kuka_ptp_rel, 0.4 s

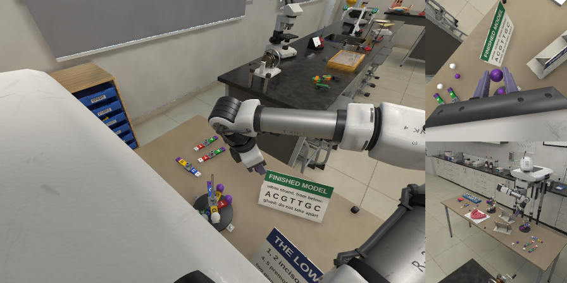R joints 21 114 -87 129 -87 101 142, 580 202 234, 41 -28 -87, -58 -81 -1, 28. Torso joints 683. Base. Head 44 43. Camera 230 57 660, 53 51 -68, 69 -72 0

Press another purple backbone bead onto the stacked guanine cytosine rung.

PTP_REL {A1 -17.52, A2 -1.24, A3 -6.51, A4 -7.32, A5 1.24, A6 0.84, A7 9.03}
GRIP(24.9)
